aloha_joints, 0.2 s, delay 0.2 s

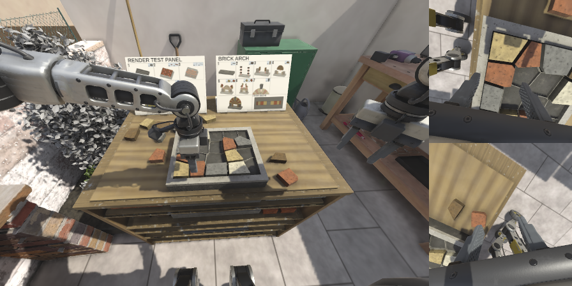R joints 97 86 -89 117 -86 97 -102, 344 -384 208, 0 0 -100, -72 -70 1, 58. L joints 100 22 -109 105 -85 73 -10, 396 50 129, 0 0 -100, 100 0 0, 68. Torso joints 444. Base. Head -2 47. Camera 120 -3 496, 68 -3 -73, -4 -100 0
[1.747, 0.393, -1.906, 1.833, -1.478, 1.272, -0.167, 0.62, 1.687, 1.494, -1.555, 2.050, -1.503, 1.690, -1.785, 0.53, 0.444, 0.000, 0.000, 0.000, -0.038, 0.821]

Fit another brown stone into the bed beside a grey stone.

[1.748, 0.392, -1.905, 1.833, -1.476, 1.273, -0.166, 0.62, 1.687, 1.495, -1.555, 2.050, -1.503, 1.690, -1.786, 0.53, 0.444, 0.000, 0.000, -0.006, -0.039, 0.821]
